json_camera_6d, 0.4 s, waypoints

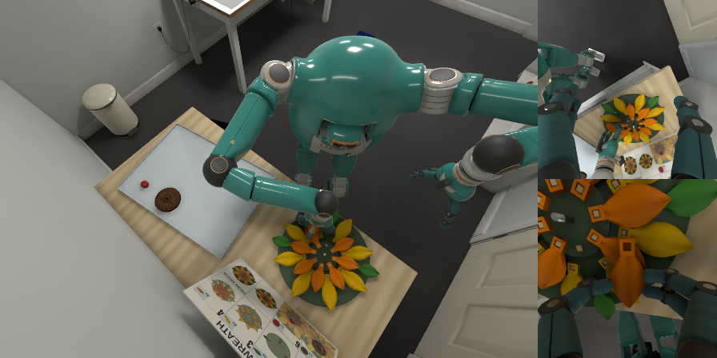R 163 167 889, 4 42 90, -90 -38 22, 36, tips 0 -27 130, 12 26 130, -12 26 130. L 440 53 674, 6 42 90, 24 87 -42, 126, tips 0 75 145, 12 -74 147, -12 -74 147. Base. Camera 1711, -5 -43 -90
{"right": {"position": [0.163, 0.167, 0.889], "rotation": [-0.434, 0.823, -0.366, -0.900, -0.378, 0.218], "gripper": 0.036, "thumb": [0.000, -0.027, 0.130], "index": [0.012, 0.026, 0.130], "middle": [-0.012, 0.026, 0.130]}, "left": {"position": [0.440, 0.053, 0.674], "rotation": [0.970, -0.240, 0.050, 0.238, 0.873, -0.425], "gripper": 0.126, "thumb": [0.000, 0.075, 0.145], "index": [0.012, -0.074, 0.147], "middle": [-0.012, -0.074, 0.147]}, "base": [0.000, 0.000, 0.000]}

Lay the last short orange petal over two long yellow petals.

{"right": {"position": [0.201, 0.181, 0.895], "rotation": [-0.313, 0.865, -0.392, -0.948, -0.264, 0.176], "gripper": 0.021, "thumb": [0.000, -0.024, 0.129], "index": [0.012, 0.025, 0.130], "middle": [-0.012, 0.024, 0.130]}, "left": {"position": [0.439, 0.053, 0.674], "rotation": [0.970, -0.239, 0.051, 0.238, 0.874, -0.425], "gripper": 0.126, "thumb": [0.000, 0.075, 0.145], "index": [0.012, -0.074, 0.147], "middle": [-0.012, -0.074, 0.147]}, "base": [0.000, 0.000, 0.000]}
